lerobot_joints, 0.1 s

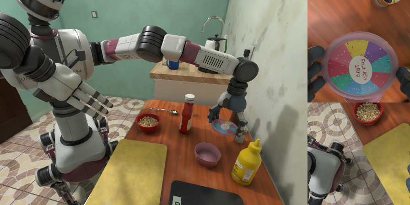R joints 138 20 74 96 -31 -61 39, 492 74 276, -32 51 -79, 91 39 -12, 126, tips 0 -76 145, 23 74 147, 0 74 147, -23 74 147. L joints 126 9 -58 51 55 -75 130, 676 549 118, -1 0 -100, 100 3 -1, 99, tips 0 60 145, 23 -52 147, 0 -57 146, -23 -53 146. Torso joints 106. Camera 940 36 496, -74 46 -49, 52 85 1
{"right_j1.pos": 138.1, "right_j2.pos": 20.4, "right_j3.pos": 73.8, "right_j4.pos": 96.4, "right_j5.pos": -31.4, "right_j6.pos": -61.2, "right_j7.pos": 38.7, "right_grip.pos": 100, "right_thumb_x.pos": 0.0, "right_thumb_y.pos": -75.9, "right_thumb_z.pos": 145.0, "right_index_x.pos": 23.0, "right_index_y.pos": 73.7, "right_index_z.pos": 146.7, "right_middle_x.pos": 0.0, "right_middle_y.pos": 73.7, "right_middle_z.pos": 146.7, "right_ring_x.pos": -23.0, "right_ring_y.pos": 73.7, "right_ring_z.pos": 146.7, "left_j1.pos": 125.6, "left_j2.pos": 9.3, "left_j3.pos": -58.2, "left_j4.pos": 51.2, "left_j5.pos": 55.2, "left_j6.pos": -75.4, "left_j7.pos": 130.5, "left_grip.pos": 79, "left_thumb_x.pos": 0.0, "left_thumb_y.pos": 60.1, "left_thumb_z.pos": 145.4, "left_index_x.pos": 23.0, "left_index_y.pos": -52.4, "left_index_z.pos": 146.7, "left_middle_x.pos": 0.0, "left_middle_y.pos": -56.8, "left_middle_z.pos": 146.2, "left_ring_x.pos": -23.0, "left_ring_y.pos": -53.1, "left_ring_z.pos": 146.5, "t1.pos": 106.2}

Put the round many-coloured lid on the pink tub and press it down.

{"right_j1.pos": 137.6, "right_j2.pos": 20.4, "right_j3.pos": 73.7, "right_j4.pos": 96.1, "right_j5.pos": -31.4, "right_j6.pos": -61.3, "right_j7.pos": 38.4, "right_grip.pos": 100, "right_thumb_x.pos": 0.0, "right_thumb_y.pos": -75.3, "right_thumb_z.pos": 145.1, "right_index_x.pos": 23.0, "right_index_y.pos": 73.6, "right_index_z.pos": 146.8, "right_middle_x.pos": 0.0, "right_middle_y.pos": 73.6, "right_middle_z.pos": 146.8, "right_ring_x.pos": -23.0, "right_ring_y.pos": 73.6, "right_ring_z.pos": 146.8, "left_j1.pos": 120.9, "left_j2.pos": 10.6, "left_j3.pos": -56.9, "left_j4.pos": 46.3, "left_j5.pos": 56.8, "left_j6.pos": -73.8, "left_j7.pos": 131.5, "left_grip.pos": 67, "left_thumb_x.pos": 0.0, "left_thumb_y.pos": 44.0, "left_thumb_z.pos": 146.4, "left_index_x.pos": 23.0, "left_index_y.pos": -47.0, "left_index_z.pos": 147.1, "left_middle_x.pos": 0.0, "left_middle_y.pos": -42.4, "left_middle_z.pos": 147.3, "left_ring_x.pos": -23.0, "left_ring_y.pos": -45.9, "left_ring_z.pos": 146.8, "t1.pos": 107.8}
